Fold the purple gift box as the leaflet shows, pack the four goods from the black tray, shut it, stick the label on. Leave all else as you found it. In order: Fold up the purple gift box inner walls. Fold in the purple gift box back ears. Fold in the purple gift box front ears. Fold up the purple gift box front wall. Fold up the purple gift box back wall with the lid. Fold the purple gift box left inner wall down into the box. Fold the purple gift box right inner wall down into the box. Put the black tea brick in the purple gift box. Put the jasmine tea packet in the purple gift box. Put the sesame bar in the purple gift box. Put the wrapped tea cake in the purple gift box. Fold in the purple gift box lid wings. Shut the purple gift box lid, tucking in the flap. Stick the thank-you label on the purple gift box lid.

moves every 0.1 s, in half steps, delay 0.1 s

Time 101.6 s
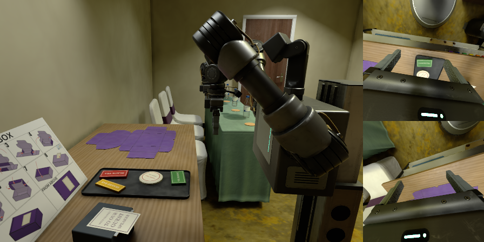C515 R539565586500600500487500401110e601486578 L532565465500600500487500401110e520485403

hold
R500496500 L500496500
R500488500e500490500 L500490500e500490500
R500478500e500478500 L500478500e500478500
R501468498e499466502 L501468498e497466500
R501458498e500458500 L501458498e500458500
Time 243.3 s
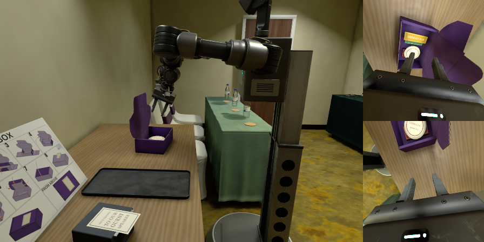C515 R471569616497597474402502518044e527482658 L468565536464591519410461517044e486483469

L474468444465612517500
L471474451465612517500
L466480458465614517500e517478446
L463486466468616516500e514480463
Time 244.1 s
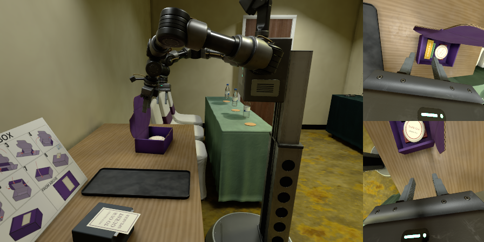C515 R467567613497596474402502518044e526481655 L455557521479594526530481593044e491473448

R399490421502502501500 L448514497482620511500e491488546
R435502450 L448518507487618511500e487492565
L448520517490620510500e486496584
R498500503 L447524525494620508500
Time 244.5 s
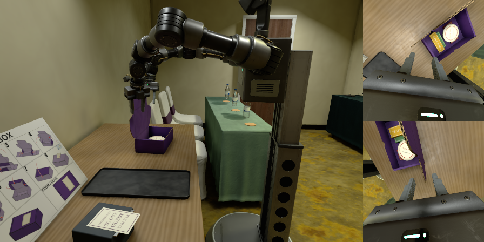C515 R450564600497597475402502519044e514482632 L445560520494596527590493544044e490472456

R502500507499500502500 L449524529497614508500
L464518518499576504500
L482508504
hold
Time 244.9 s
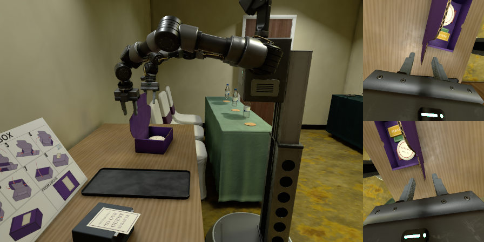C515 R451565601497596474402502519044e514482632 L436564525507597525598497482044e487475476

hold
hold
hold
L499500504
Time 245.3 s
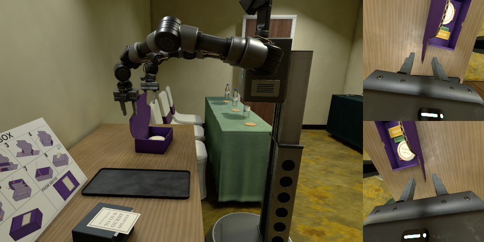C515 R451564600497597474402502519044e514482632 L436564524507597525598498481044e487475477

R500502503 L499502504
hold
R502500501
hold
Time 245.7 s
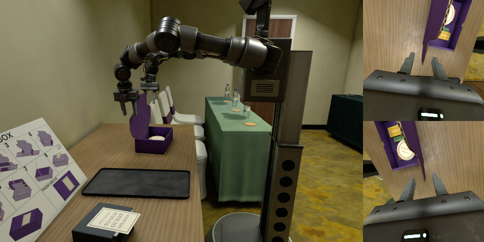C515 R451565601497597474402502519044e514482632 L436564525507597525598498481044e487475477

hold
hold
R497524488500500500476 L502524504502500501475e495524494
R495546476502498501500 L505548506500500503500e490546493
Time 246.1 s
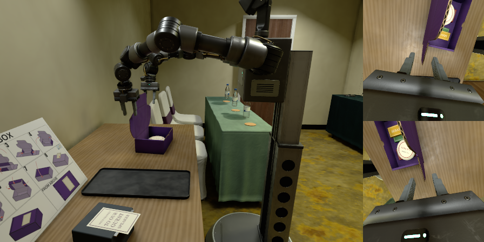C515 R451565601497597474402502519044e514482632 L436564525507597525598498481044e487475477

R495558474 L506558509
R494546481499500502469 L501548508499500502465
R500530490499500502500 L502528507500500500500
hold
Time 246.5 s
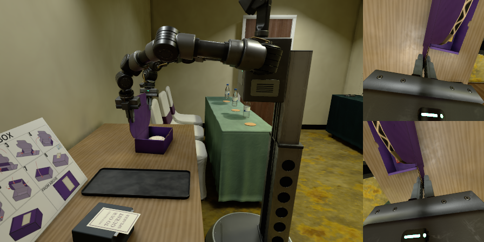C515 R449575596497597474402501518003e512488629 L437574527506597525598499481003e486483477

L503506502
R497506500500504500500 L500506503500496500500
R504506498501528498500 L505506504500472500500
R511506495501554498500 L514506505500446500500
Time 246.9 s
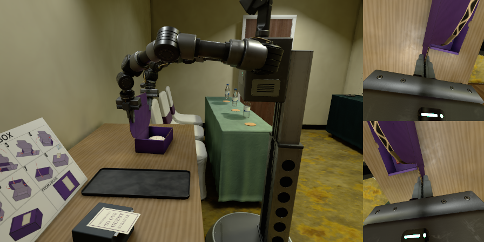C515 R450575596496597474402501520002e512489629 L437574526505597525599499484002e485484477

R516506492500572500500 L520506507500430500500
R515506489500576500500 L520506510500426500500
R512506487498576499500 L519506511501426498500
R511506485498576499500 L518506513501424498500
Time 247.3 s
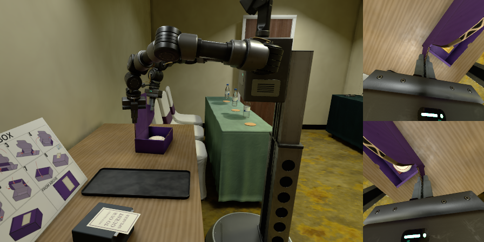C515 R454574595485597480421500562002e515490638 L441574527493597524596500529002e485485468

R510506483501576498500 L517506517501424498500
R509506482501576498500 L517506517498426499500
R507506480501576498500 L516506519500426500500
R504506481500574500500 L513506519500428500500
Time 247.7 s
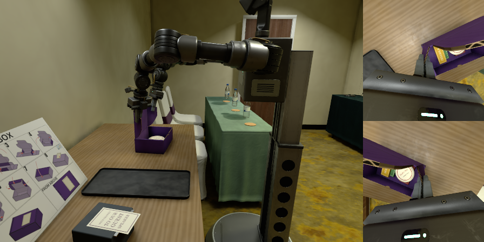C515 R456574591477597490461500592002e515493639 L444574529482597517569500572002e485487467

R504508481500574503500e487504463 L512508521500428503500
R505508479500572507500e485494457 L515508521502430507500
R509510482501562513500e489488465 L517512517505440514500
R513514485501548518500e493482472 L521514513506452519500
